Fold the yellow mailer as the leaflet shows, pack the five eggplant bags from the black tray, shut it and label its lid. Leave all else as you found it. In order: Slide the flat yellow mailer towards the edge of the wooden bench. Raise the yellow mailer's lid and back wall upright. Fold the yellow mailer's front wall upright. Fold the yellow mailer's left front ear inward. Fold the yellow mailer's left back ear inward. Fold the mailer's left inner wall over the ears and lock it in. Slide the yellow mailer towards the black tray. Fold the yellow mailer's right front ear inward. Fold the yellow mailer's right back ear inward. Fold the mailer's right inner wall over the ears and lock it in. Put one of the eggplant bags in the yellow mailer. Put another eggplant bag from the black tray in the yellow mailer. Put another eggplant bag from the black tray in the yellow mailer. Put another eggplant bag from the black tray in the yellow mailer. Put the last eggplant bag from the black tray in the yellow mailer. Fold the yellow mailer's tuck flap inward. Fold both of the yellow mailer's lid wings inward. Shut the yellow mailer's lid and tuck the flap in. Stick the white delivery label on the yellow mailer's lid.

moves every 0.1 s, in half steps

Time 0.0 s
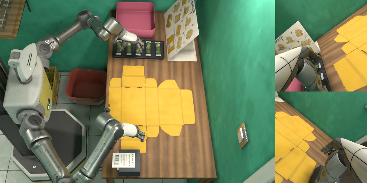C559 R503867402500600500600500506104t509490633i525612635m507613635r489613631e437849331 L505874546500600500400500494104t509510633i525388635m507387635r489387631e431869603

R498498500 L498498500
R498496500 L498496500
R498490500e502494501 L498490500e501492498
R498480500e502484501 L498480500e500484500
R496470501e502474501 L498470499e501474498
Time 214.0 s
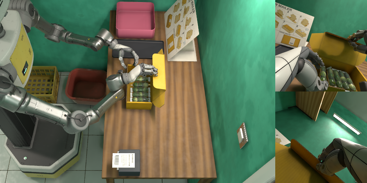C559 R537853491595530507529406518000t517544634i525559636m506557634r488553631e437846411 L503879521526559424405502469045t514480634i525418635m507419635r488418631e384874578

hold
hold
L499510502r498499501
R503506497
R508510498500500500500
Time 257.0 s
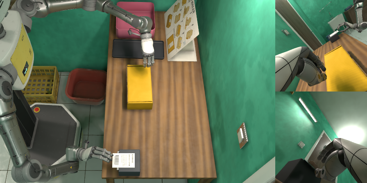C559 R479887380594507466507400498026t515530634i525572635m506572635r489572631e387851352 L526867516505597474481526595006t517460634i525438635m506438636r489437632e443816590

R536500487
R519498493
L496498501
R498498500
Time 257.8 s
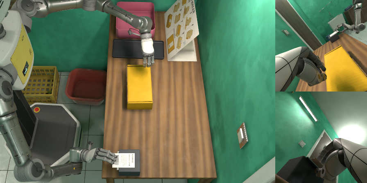C559 R483887379594507466507400498022t515531634i525569635m506569635r489569632e389851353 L526867516505597474481526595006t517460634i525438635m506438636r489437632e443816590

Rt501503500i500495500m500495500r500494500
Rt500503500i500495500m500495500r500495500
Ri500495500m500495500r500494500
Rt500503501i500495500m500495500r500494500
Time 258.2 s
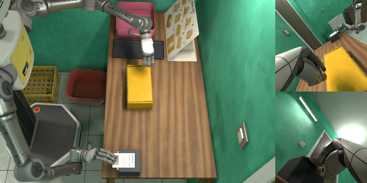C559 R483887379594507466507400497011t516535634i525562635m506563635r489562632e389851353 L526867516505597474481526595006t517460634i525438635m506438636r489437632e443816590

Rt500503501i500495500m500495500r500494500
Rt501504500i500495500m500495500r500494500
Rt501506500i500495500m500495500
Rt501506500i500496500m500496500
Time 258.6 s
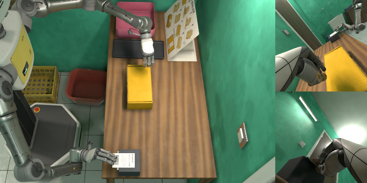C559 R483887379594507466507400497001t517540635i525557636m506557636r489556632e389851353 L526867516505597474481526595006t517460634i525438635m506438636r489437632e443816590

Rt501505500
R498494500t501504500m500499500
R498482500t501505498i499496499m500498499r500498499
R498462500500500502500t501510496i498494497m500497498
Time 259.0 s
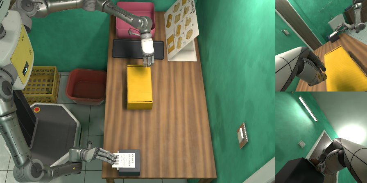C559 R483885379594508466507400497000t517541635i525556636m507556636r489555632e389850352 L526867516505597474481526595006t517460634i525438635m506438636r489437632e443816590

R498434500501500506500t501513495i498493497m500496498r500497499
R494416500504500509500t501513495e492442452
R494406500505500511500t501512496m500495498e492434451
R494422501505500511500t501512496e493446463
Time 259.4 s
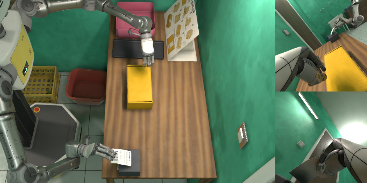C559 R482869379593516466515401494000t517543634i524555635m507556636r489553631e387839343 L526867516505597474481526595006t517460634i525438635m506438636r489437632e443816590

R496456501t501511497
Rt501511496m499496498r500499500
R500498500t501511496
Rt501511496
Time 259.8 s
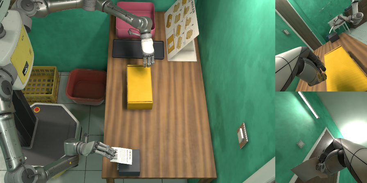C559 R482866379593518467516402494000t517543634i524555635m506555635r489553631e386836341 L526867515505597474481526595006t517460634i525438635m506438636r489437632e443816590

Rt500511496
Rt500511496r500499500
R499496502t500511496
Rt500511496
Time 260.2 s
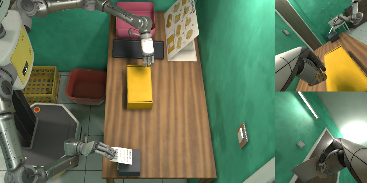C559 R482866379593517467516402494000t517543634i524555635m506555635r489552631e386836341 L526867516505597474481526595006t517460634i525438635m506438636r489437632e443816590

Rt500511496r500499499
Rt500511496
Rt500511496
R500498506t500511496
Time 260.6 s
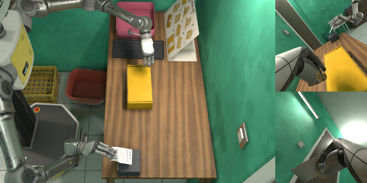C559 R482866379593517467516402494000t517543634i524555635m506555635r489551630e386836341 L526867516505597474481526595006t517460634i525438635m506438636r489437632e443816590

R508498541498500500500t500511496
R519496582496498501500t500511497
R525496607495498503500t500511497e549544547
R524496611495498503500t500511497e553542555
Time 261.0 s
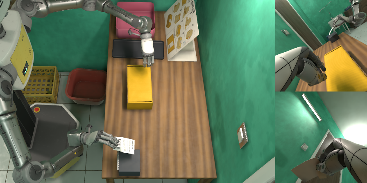C559 R486866393593518467517402496000t517543634i524555636m506555635r489551630e392842347 L526867515505597475481526595006t517460634i525438635m506438636r489437632e443816590

R524494611t500511496e554542558
R524496610496496501500t499511496e551540563
R524496610497496503500t499511496e550538568
R526496609495496503500t499511496e549536572
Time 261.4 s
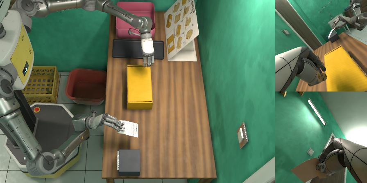C559 R491865418593518467519402500000t517543634i524555636m506555635r489551630e402850360 L526867516505597474481526595006t517460634i525438635m506438636r489437632e443816590

R526496609t499511496e548534576
R526496611496498501500t499511496e549530580
R524496610495498503500t499511496e546524583 L498498500
R524496610495496503500t499511496e544520584
